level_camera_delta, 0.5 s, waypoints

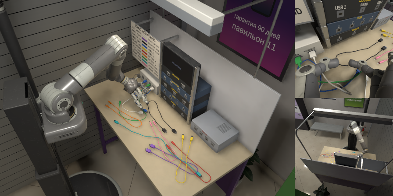R -12 1249 1358, 77 63 -7, -4 -7 -100, 25, tips 0 -25 158, 30 124 157, 0 23 160, -30 125 157. Camera 1338, 0 69 73, 100 0 0

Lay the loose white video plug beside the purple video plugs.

R464526416495536512500t500500500i500500500m500500500r500500500
